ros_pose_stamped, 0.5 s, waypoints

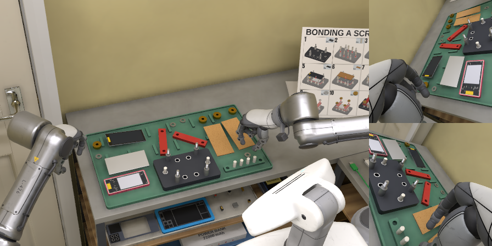R 574 -175 946, 5 3 -100, 80 59 6, 11, tips 15 31 134, 17 70 135, 7 47 80, -11 44 71. L 605 336 999, 0 0 -100, -71 71 0, 35, tips 14 -15 126, 16 -86 127, 7 -47 80, -11 -44 71. Base. Camera -352 407 2049, 67 -27 -69, -33 -94 5
right_pose: {position: {x: 0.5741, y: -0.1745, z: 0.9461}, orientation: {x: 0.449, y: 0.893, z: 0.026, w: 0.014}}
right_gripper: {position: 0.0114}
right_thumb: {thumb_x: 0.0153, thumb_y: 0.0309, thumb_z: 0.1338}
right_index: {index_x: 0.0168, index_y: 0.0704, index_z: 0.1352}
right_middle: {middle_x: 0.0072, middle_y: 0.0466, middle_z: 0.0796}
right_ring: {ring_x: -0.0108, ring_y: 0.0436, ring_z: 0.0714}
left_pose: {position: {x: 0.6048, y: 0.3358, z: 0.9991}, orientation: {x: -0.384, y: 0.923, z: 0.000, w: 0.000}}
left_gripper: {position: 0.0351}
left_thumb: {thumb_x: 0.0136, thumb_y: -0.0153, thumb_z: 0.1256}
left_index: {index_x: 0.0163, index_y: -0.0860, index_z: 0.1272}
left_middle: {middle_x: 0.0070, middle_y: -0.0471, middle_z: 0.0798}
left_ring: {ring_x: -0.0110, ring_y: -0.0435, ring_z: 0.0714}
base: {forward: 0.0000, left: 0.0000, turn_left: 0.000}

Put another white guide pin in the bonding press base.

right_pose: {position: {x: 0.5715, y: -0.2039, z: 0.9044}, orientation: {x: 0.419, y: 0.908, z: 0.024, w: 0.010}}
right_gripper: {position: 0.0112}
right_thumb: {thumb_x: 0.0158, thumb_y: 0.0307, thumb_z: 0.1339}
right_index: {index_x: 0.0167, index_y: 0.0694, index_z: 0.1350}
right_middle: {middle_x: 0.0071, middle_y: 0.0469, middle_z: 0.0795}
right_ring: {ring_x: -0.0108, ring_y: 0.0435, ring_z: 0.0712}
left_pose: {position: {x: 0.6055, y: 0.3359, z: 0.9991}, orientation: {x: -0.384, y: 0.923, z: 0.000, w: 0.000}}
left_thumb: {thumb_x: 0.0133, thumb_y: -0.0148, thumb_z: 0.1265}
left_index: {index_x: 0.0162, index_y: -0.0860, index_z: 0.1271}
left_middle: {middle_x: 0.0070, middle_y: -0.0471, middle_z: 0.0799}
left_ring: {ring_x: -0.0111, ring_y: -0.0434, ring_z: 0.0717}
base: {forward: 0.0002, left: -0.0002, turn_left: 0.000}
